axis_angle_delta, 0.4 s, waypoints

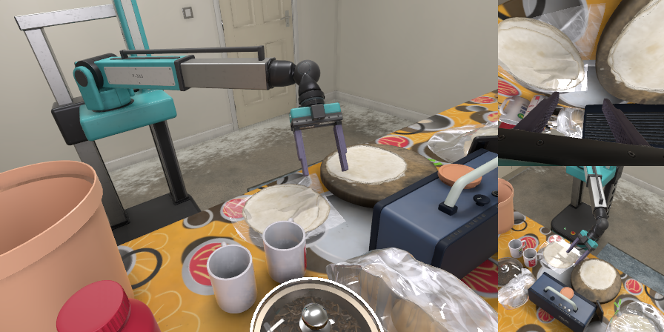R 829 411 844, 61 -28 -75, 41 91 -1, 89. Camera 1330 -21 1246, -79 35 -50, 47 87 -12

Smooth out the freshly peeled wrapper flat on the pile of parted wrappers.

position: 0.2 -1.2 -0.3; rotation: 0.21 -0.01 -0.98 0.6
